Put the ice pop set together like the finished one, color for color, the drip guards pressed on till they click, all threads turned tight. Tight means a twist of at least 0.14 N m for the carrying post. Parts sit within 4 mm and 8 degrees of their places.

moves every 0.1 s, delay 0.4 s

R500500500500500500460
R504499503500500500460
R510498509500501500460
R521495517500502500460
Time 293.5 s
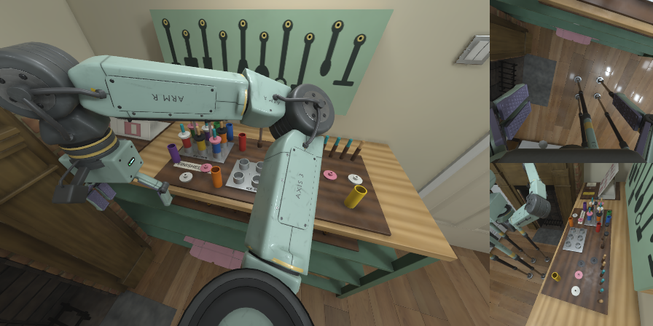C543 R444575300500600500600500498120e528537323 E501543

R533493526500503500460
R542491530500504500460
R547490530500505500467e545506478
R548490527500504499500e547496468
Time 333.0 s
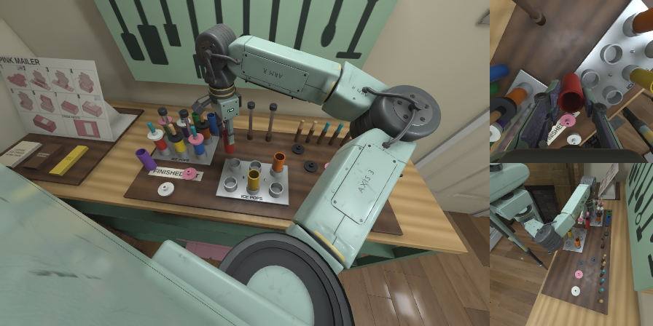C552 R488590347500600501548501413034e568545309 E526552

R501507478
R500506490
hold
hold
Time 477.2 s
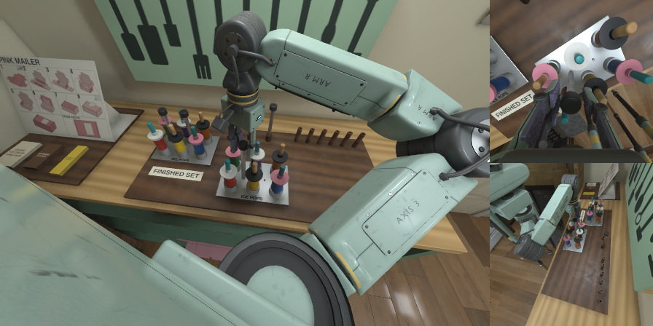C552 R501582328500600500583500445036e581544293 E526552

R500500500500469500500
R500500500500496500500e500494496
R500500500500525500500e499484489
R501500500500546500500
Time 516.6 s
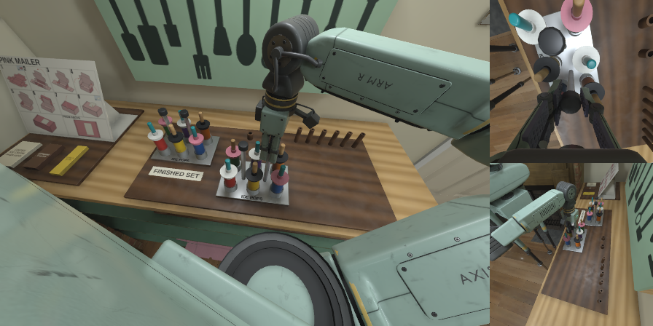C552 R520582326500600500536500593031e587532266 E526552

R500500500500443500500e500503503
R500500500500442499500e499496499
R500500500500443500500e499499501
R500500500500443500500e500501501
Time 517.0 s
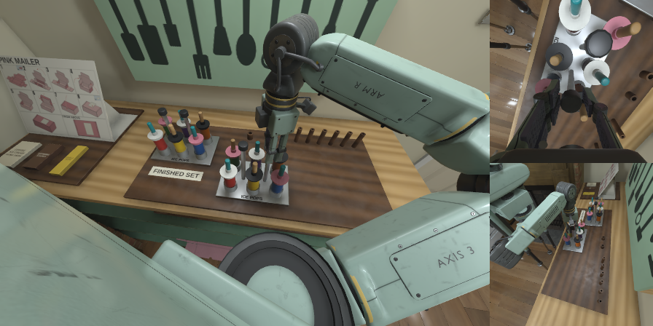C552 R520582326500600500465500594036e590544274 E526552

R500500500500443500500e500499499
R500500500500443500500e500498498
R500500500500444500500e500500500
R500500500500443500500e500501501
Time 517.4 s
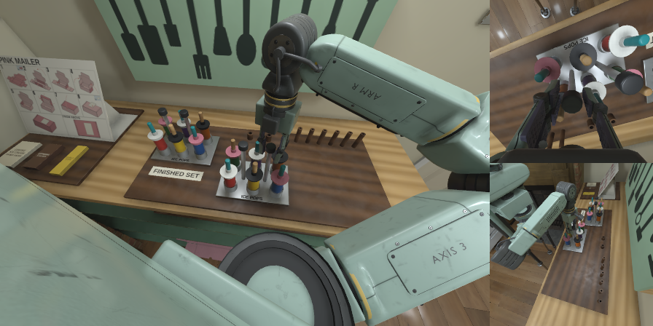C552 R520582326500600500408500538036e590545275 E526552

R500500500500443500500e500499499
R500500500500444500500e500498498
R500500500500443500500e500500500
R500500500500443500500e500501501
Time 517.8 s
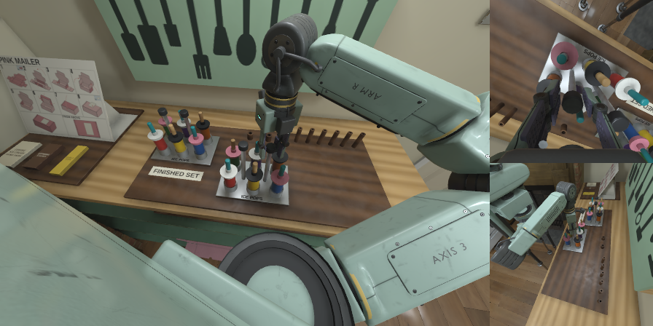C552 R520582326500600500409500458036e590545275 E526552

R500500500500442500500e500500500
R500500500499443500500e500498499
R500500500499443500500e500499500
R500500500500444500500e500502501
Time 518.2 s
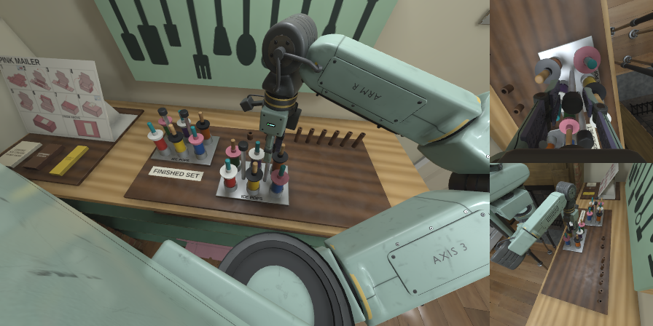C552 R520582326500600500468500405036e590544274 E526552

R500500500500443500500e501500499
R500500500500443500500e500498498
R500500500500443500500e500500500
R500500500500443500500e501502501
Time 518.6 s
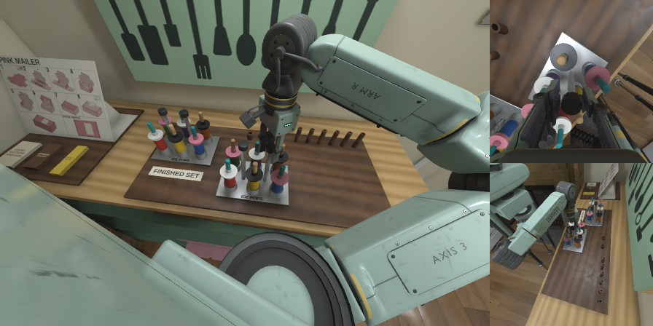C552 R520582326500600499549500413036e590544275 E526552

R500500500500442500500e500499500
R500500500500443500500e501508505
R500500500500447500464
R500500500500469500500
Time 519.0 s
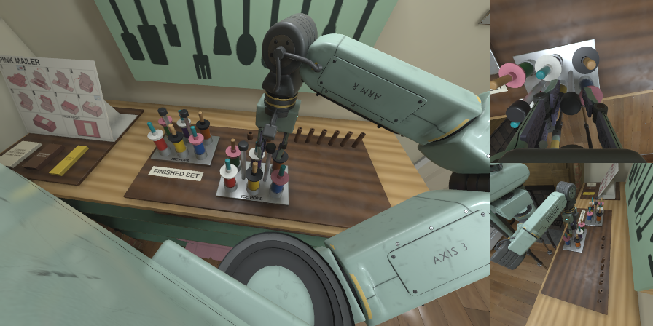C552 R520582326500600500597500476036e590544274 E526552

R500500500500496500500
R500500499500525500500e499483488
R501500501500546500500
R501500501500556500500
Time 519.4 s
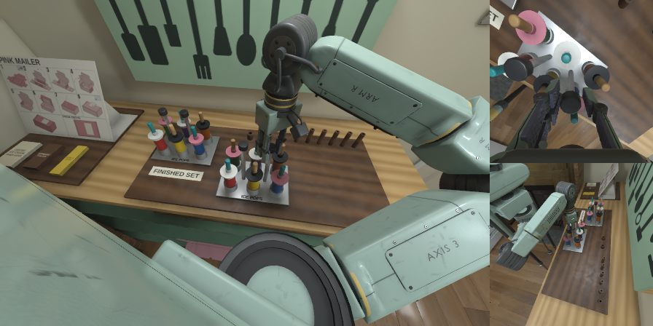C552 R520582326500600500584500555036e590549277 E526552

R501500501500558500500
R501500501500558499500e494478487
R501500501500558499500e498493497
R501500501500557499500e500500501
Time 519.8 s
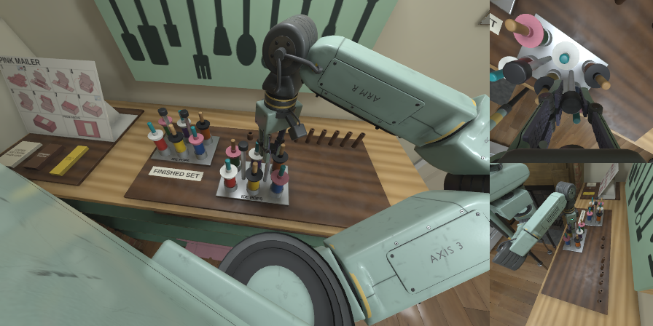C552 R519582326500600500595500532025e590544274 E526552

R501500501500557499500e499497499
R501500501500559500500e498496498
R501500501500559500500e499498500
R501500501500558500500e500500501
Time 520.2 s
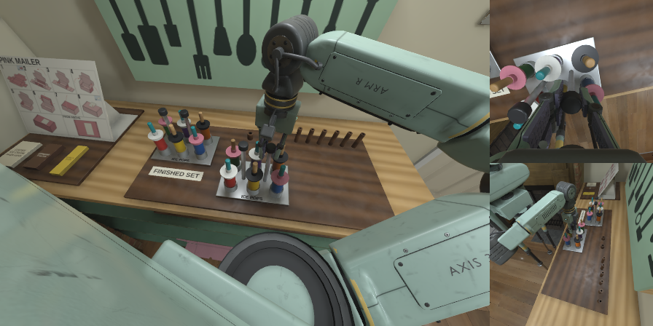C552 R519582326500600500588500452025e588537269 E526552

R501500501500558500500e499499500
R501500501500558500500e498497499
R501500501500557500500e500500500
R501499500500558500500e501504503
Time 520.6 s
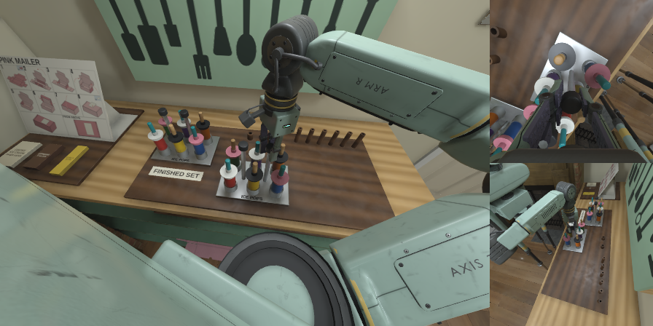C552 R519582326500600500525500403025e588536269 E526552

R501499500500559500500e501504503
R501499500500558500500e500500500
R501499500500559500500e498497499
R501499500500558500500e499499500
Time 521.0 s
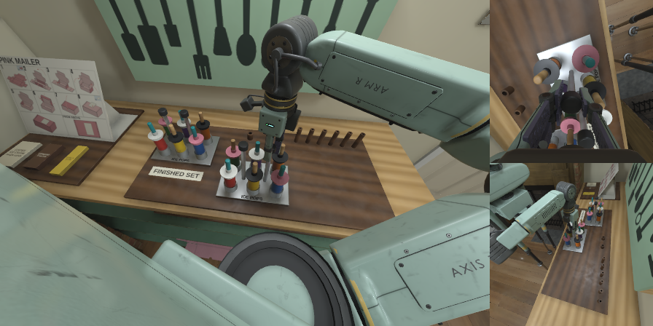C552 R519582326500600500447500415025e588535268 E526552

R501499500500559500500e500500500
R501499500500558500500e499498499
R501499500500559500500e499497498
R501499500500559500500e500500500
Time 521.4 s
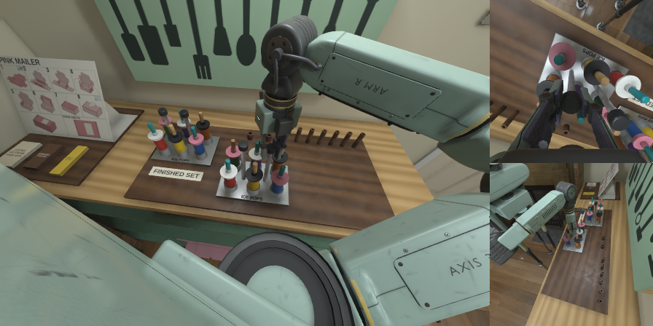C552 R519582326500600500402500482025e588536269 E526552

R501499500500557500500e501504503
R501499500500557500500e499498499
R501499500500557500500e498494496
R501499500500557500500e494484490
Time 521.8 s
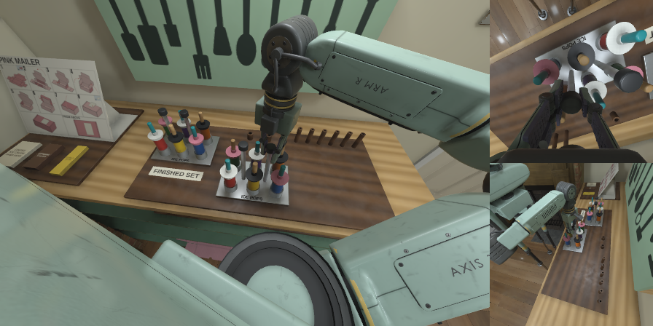C552 R519582326500600500421500562025e588535268 E526552

R501499500500553500500e495488493
R501499500500534499500e499497498
R501499501500515500500
hold
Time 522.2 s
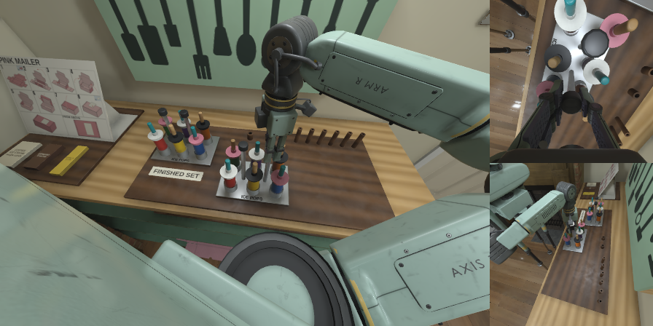C552 R519582326500600500492500600025e588535268 E526552

hold
R501499500500496500511
R501499500500490500500
R501499500500472500500
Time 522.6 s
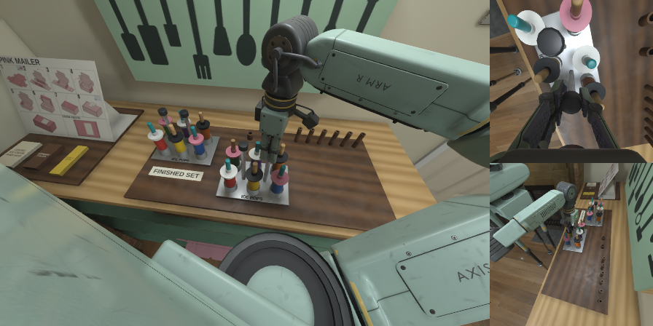C552 R519582326500600500542500591025e587532266 E526552

R500499501500454500500e509528518
R500499501500444500500
R500500500500441500500e505526517
R500500500500442500500e502512508
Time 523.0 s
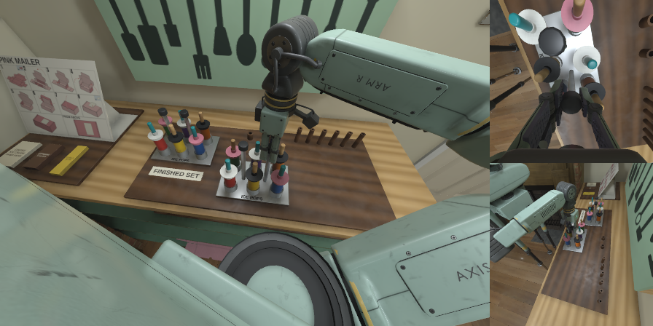C552 R519582326500600500537500593025e587533267 E526552

R500500499500443500500e501504502
R500500500500442500500e500499500
R500500500500443500500e500499499
R500500500500444500500e500500500
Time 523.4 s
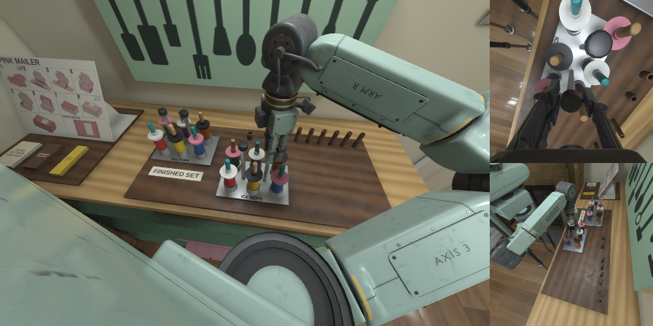C552 R519582326500600500465500594036e590544274 E526552

R500500500500442500500e500502501
R500500500500442500500e500499499
R500500500500443500500e499498499
R500500500500442500500e500500500
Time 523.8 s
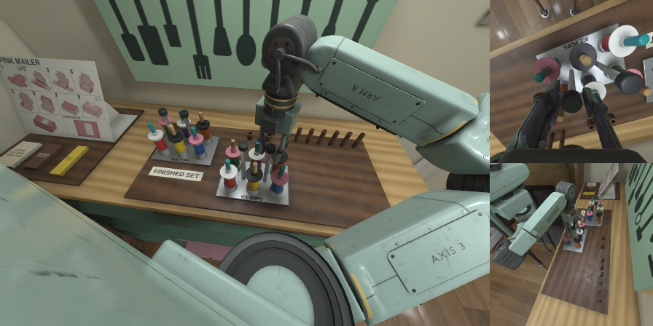C552 R519582326500600500408500539036e590545275 E526552

R500500500500442500500e500501501
R500500500500444500500e500500500
R500500500500442500500e499498499
R500500500500443500500e500500500
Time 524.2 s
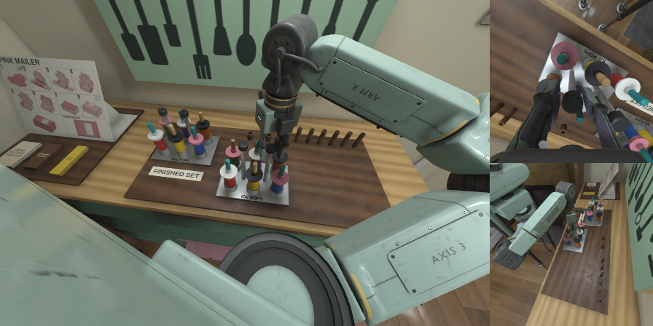C552 R520582326500600500409500458036e590545275 E526552

R500500500500443500500e500501501
R500500500500443500500e500500500
R500500500500442500500e499498499
R500500500500443500500e500499499
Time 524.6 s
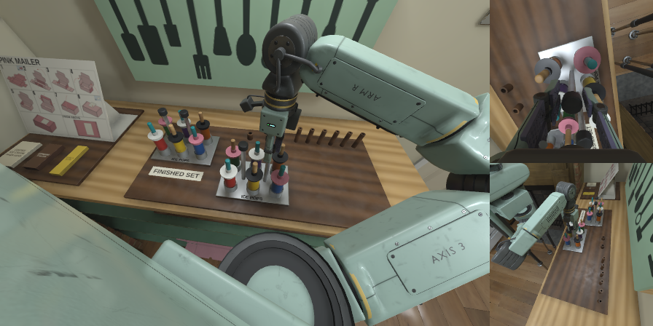C552 R519582326500600500470500405036e590545275 E526552

R500500500500442500500e500500500
R500500500500443500500e500500500
R500500500500443500500e499498500
R500500500500443500500e500500500
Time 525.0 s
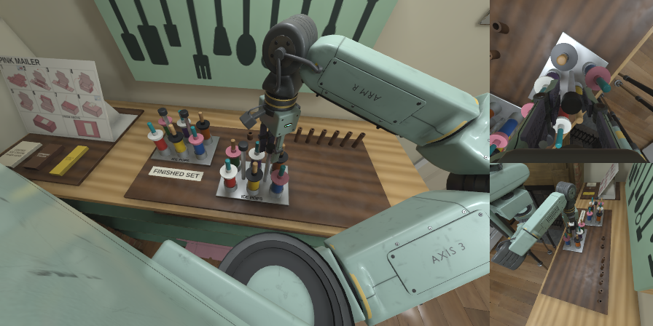C552 R519582326500600500550500413036e590545275 E526552

R500500500500442500500e499501502
R500500500500443500500
R500500500500446500464e501516512
R500500500500468500500
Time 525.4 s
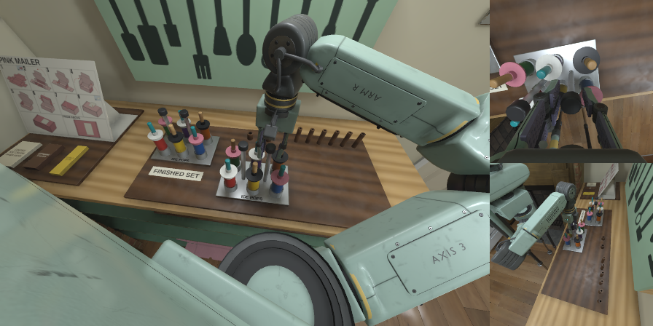C552 R519582326500600500597500478036e590545274 E526552

R500500500500496499500
R500500500500525499500e498482489
R501500500500546500500
R501500500500557500500e494466476
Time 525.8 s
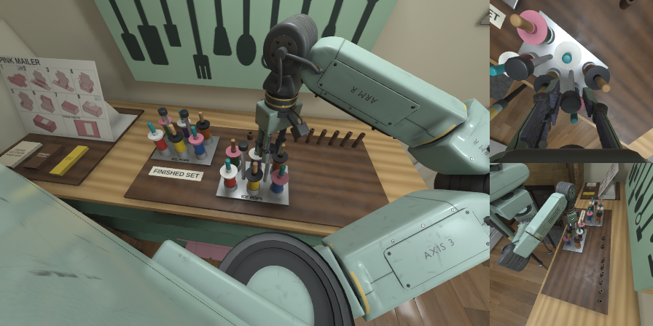C552 R519582326499600500583501556036e590550277 E526552

R501500500500558500500
R501500500500558499500e496484490
R501500501500559499500e500498499
R501500501500559499500e501503503
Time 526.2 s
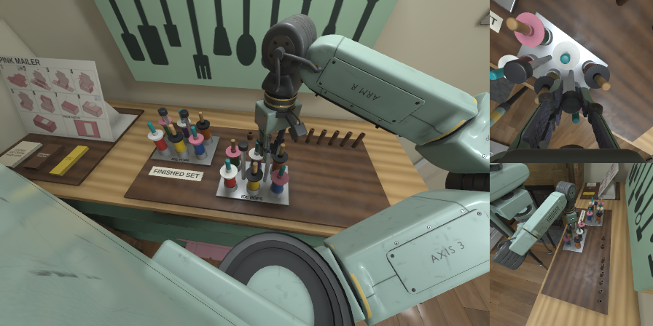C552 R519582326500600500594500534025e590544274 E526552

R501500500500558499500e500501501
R501500500500557499500e499498499
R501500500500557499500e499496498
R501500501500557499500e499498501
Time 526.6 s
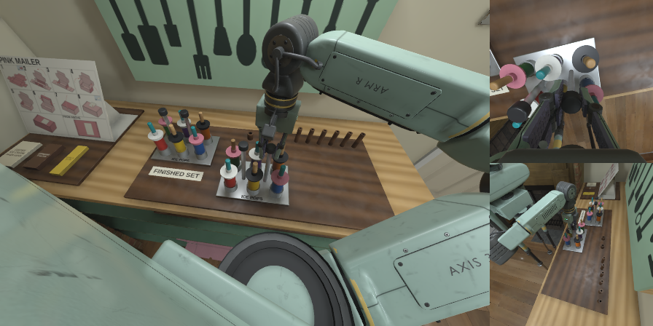C552 R519582326500600500589500454025e588536269 E526552

R501500501500558499500e500499501
R501500501500558500500e499498499
R501500501500557500500e498496498
R501500501500558500500e499499500
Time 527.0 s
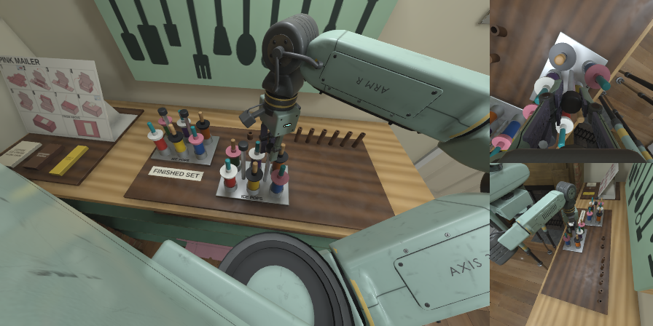C552 R519582326500600500526500404025e588536269 E526552

R501500501500558500500e500501501
R501500501500557500500e501504503
R501500501500558500500e500502502
R501500501500558500500e500500500
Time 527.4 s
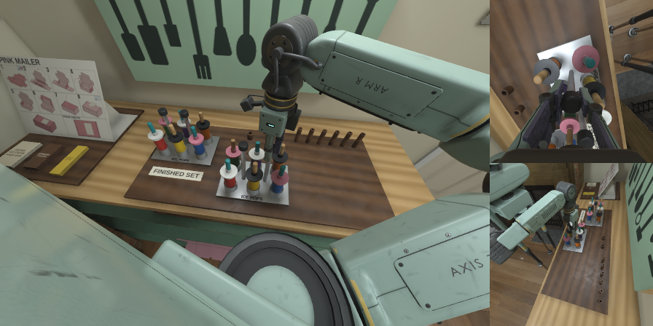C552 R519582326500600500447500415025e588535268 E526552

R501500500500557500500e500500500
R501500501500557500500e500501501
R501500501500557500500e499498499
R501500500500557500500e499498498
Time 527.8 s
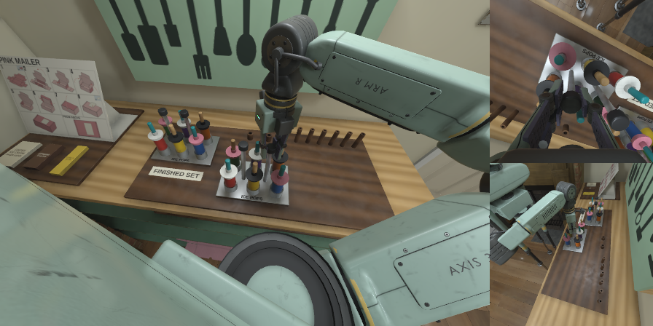C552 R519582326500600500402500482025e588536269 E526552

R501500500500558500500e500500499
R501499501500557500500e500501501
R501499500500556500500e497493497
R501499500500557500500e496490494
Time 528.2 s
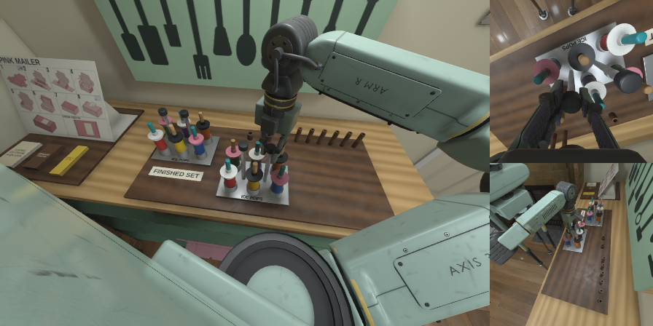C552 R519582326500600500420500560025e588536269 E526552

R501499500500555499500e495488493
R501499500500535500500
hold
R501499500500502500500
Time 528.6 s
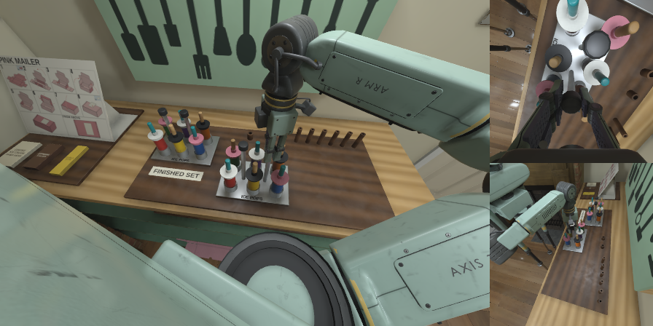C552 R519582326500600500489500599025e588535268 E526552

hold
R501499500500499500511
R501499500500497500500
R501499500500491500500
